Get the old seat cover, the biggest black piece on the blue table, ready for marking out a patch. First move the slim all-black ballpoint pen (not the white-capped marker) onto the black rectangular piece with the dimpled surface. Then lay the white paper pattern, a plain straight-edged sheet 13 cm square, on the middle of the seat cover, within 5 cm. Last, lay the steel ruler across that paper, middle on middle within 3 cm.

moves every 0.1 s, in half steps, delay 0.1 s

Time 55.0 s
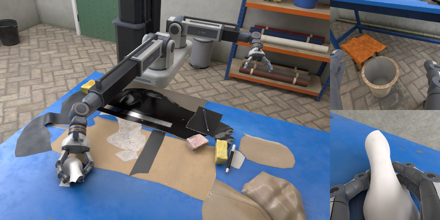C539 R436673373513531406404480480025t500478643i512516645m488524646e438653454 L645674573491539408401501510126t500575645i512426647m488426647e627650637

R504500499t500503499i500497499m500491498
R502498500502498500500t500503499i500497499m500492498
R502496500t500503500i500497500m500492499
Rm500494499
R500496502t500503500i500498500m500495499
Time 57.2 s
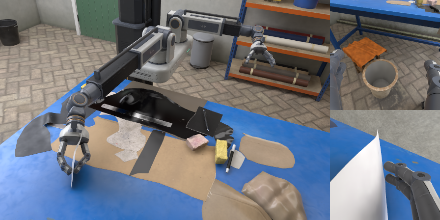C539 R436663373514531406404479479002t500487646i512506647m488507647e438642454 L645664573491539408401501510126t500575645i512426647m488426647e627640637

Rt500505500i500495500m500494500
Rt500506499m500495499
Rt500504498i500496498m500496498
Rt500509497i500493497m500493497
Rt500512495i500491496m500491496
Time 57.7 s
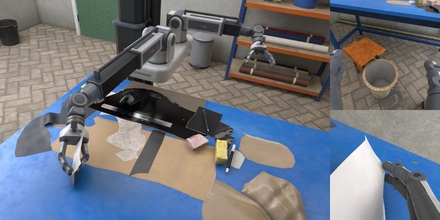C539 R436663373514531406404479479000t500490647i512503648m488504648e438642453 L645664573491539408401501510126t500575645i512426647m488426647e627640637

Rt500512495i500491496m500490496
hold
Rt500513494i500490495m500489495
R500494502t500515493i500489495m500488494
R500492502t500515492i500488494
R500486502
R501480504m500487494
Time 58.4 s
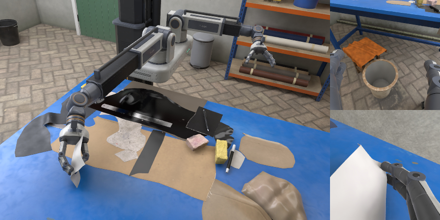C539 R436662373514531406404479479000t500491646i512501647m488503648e438641454 L645664573491539408401501510126t500575645i512426647m488426647e627640637

R501470506
R501462506
R501454506
R501450506
R501452508
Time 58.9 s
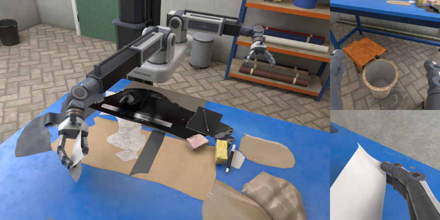C539 R436655374514531406404479479000t500491646i512501647m488503648e439635454 L645664573491539408401501510126t500575645i512426647m488426647e627640637

R501456506
R503464506
R503474504
R500484502
R500492502
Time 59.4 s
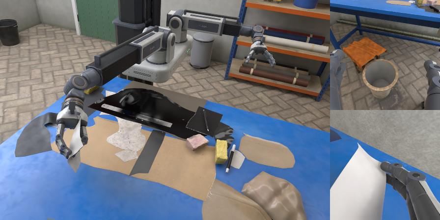C539 R437645375514532406404479479000t500491646i512501647m488503648e439627455 L645664573491539408401501510126t500575645i512426647m488426647e627640637

hold
R500496502
hold
hold
R498498502
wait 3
R506494511500496500500
R515490526500492500500
R531488547502486500500
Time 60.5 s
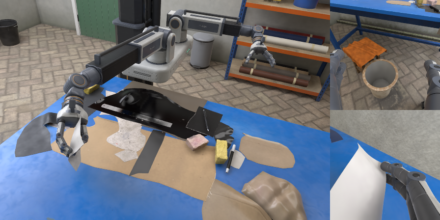C539 R438645376516531406405479477000t500491646i512501647m488503648e439626456 L645664573491539408401501510126t500575645i512426647m488426647e627640637

R547490566504478499500
R558492583504472497500
R562494590504470497500
R564494594504468497500
R566496593504468499500
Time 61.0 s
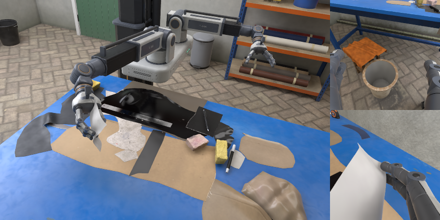C539 R452643396535534413411482457000t500491646i512501647m488503648e441624470 L645664573491539408401501510126t500575645i512426647m488426647e627640637

R566500591504468499500
R566502591504468497500
R566502591504466497500
R566504591504466497500
R566506589504466497500t500515493
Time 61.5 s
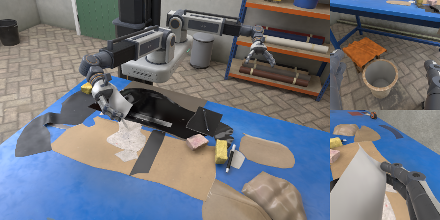C539 R469644420558535427427484434000t500491646i512501647m488503648e445624485 L645664573491539408401501510126t500575645i512426647m488426647e627640637

R568508589504466499500
R568510589506466499500
R568512589506466497500
R568516589504466497500
R567520587504466499500
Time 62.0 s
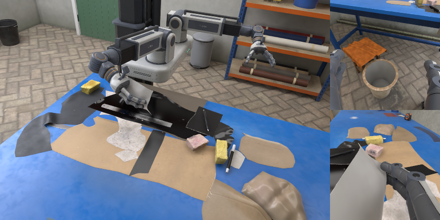C539 R487647443577536448448488415000t500491646i512501647m488503648e451626496 L645664573491539408401501510126t500575645i512426647m488426647e627640637

R569526585506466499500
R568532583506466497500
R568540579504466497500
R562552572504468499500
R550562552504474499500
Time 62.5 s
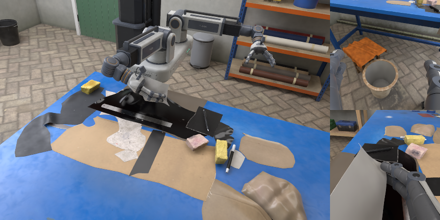C539 R505655465589536473474492404000t500492646i512501647m488503648e460633504 L645664573491539408401501510126t500575645i512426647m488426647e627640637

R534568530504480499500
R518554509502488500500
R506534499
R502516498
hold
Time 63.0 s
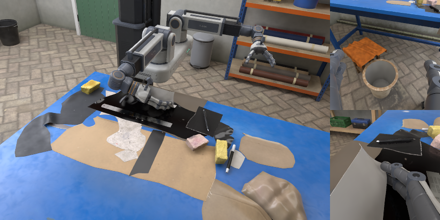C539 R512669470592536485486494401000t500492646i512501647m488503647e465645503 L645664573491539408401501510126t500575645i512426647m488426647e627640637

R500498500
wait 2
R495496505
R487494508
R478496512
R472498513
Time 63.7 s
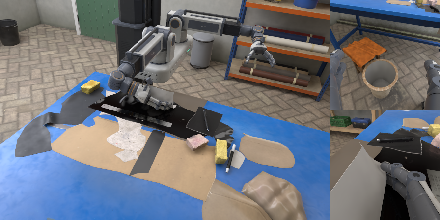C539 R511669471592536485486494401000t500492646i512501647m488503647e464645504 L645664573491539408401501510126t500575645i512426647m488426647e627640637

R476500513
R483500509
R491500506
hold
hold
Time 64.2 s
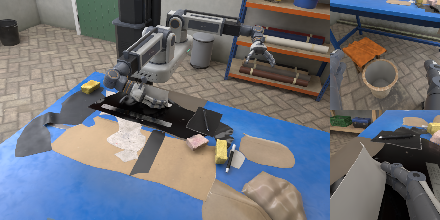C539 R506669473592536484486494401000t500492646i512501647m488503647e460645506 L645664573491539408401501510126t500575645i512426647m488426647e627640637

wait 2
Ri500490495m500488494
Rt500504499i500501500m500499499
Rt500481506i500527507m500526506
Rt500456506i500551505m500549505
Rt500443501i500557501m500562499
Rt500456495i500547494m500540496
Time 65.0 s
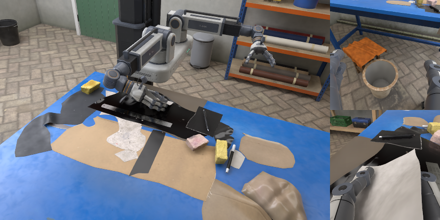C539 R506669474592536485486494401056t500462653i512535654m488536654e460645506 L645664573491539408401501510126t500575645i512426647m488426647e627640637

Rt500473493i500528494m500524495
Ri500515495m500513495
Rm500509497
Rt500497499
hold
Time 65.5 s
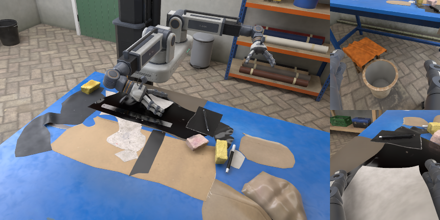C539 R506669474592536485486494401126t500426646i512573647m488573647e460645506 L645664573491539408401501510126t500575645i512426647m488426647e627640637

hold
hold
hold
hold
hold
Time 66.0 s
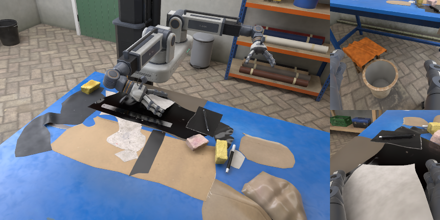C539 R506669474592536485486494401126t500424646i512574647m488574647e460645506 L645664573491539408401501510126t500575645i512426647m488426647e627640637

hold
hold
hold
hold
hold
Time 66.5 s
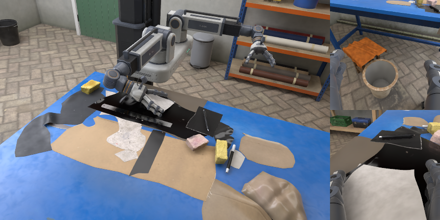C539 R506669474592536485486494401126t500424646i512574647m488574647e460645506 L645664573491539408401501510126t500575645i512426647m488426647e627640637

hold
hold
hold
hold
hold
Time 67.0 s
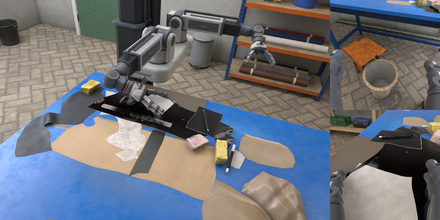C539 R506669474592536485486494401126t500424646i512574647m488574647e460645506 L645664573491539408401501510126t500575645i512426647m488426647e627640637

hold
R498496500
R494496499498498500500
R490496500496498501500
R490496500494498501500
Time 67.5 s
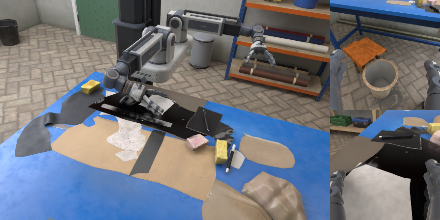C539 R505669473592536485487493401126t500424646i512574647m488574647e460645505 L645664573491539408401501510126t500575645i512426647m488426647e627640637

R490496500494498501500
R489496498494498501500
R489496498
R489496498496498501500
R489496498494498501500
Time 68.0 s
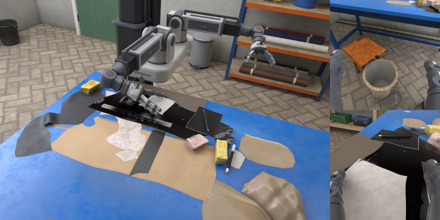C539 R502669473592536485488488401126t500424646i512574647m488574647e458645505 L645664573491539408401501510126t500575645i512426647m488426647e627640637

R489496498494498501500
R490496500496498501500
R490496500496498501500
R492498500496498501500
R494500499
